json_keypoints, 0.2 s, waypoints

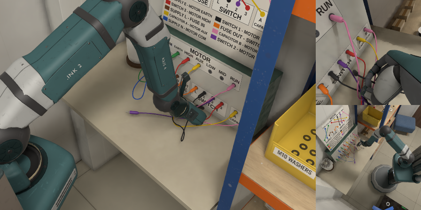R 575 -286 894, 77 22 -60, -15 -85 -51, 0, tips 18 40 106, 20 50 107, 7 44 64. Base. Camera -256 -394 1717, 69 19 -70, 28 -96 1
{"arm": {"points": [482.9, -312.8, 965.8, 576.8, -277.4, 899.2, 573.8, -294.3, 889.0], "thumb": [17.9, 40.3, 105.7], "index": [19.5, 49.9, 107.2], "middle": [6.7, 43.9, 63.8]}, "base": [0.0, 0.0, 0.000]}

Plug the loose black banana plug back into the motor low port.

{"arm": {"points": [478.0, -310.4, 980.7, 571.8, -274.7, 914.1, 568.9, -291.6, 903.9], "thumb": [19.0, 52.0, 99.3], "index": [21.8, 38.8, 99.7], "middle": [6.7, 44.6, 63.0]}, "base": [0.3, 0.0, 0.000]}
